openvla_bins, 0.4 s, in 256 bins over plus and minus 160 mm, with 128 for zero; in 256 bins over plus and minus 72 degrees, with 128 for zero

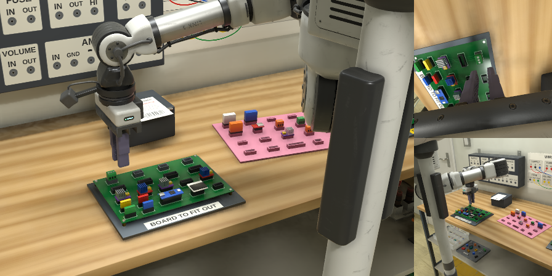R -164 36 1126, -1 88 48, -48 -42 77, 18. Base. Camera 628, 2 -88 -47

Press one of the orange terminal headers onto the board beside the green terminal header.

183 105 161 128 131 130 50 128 128 128
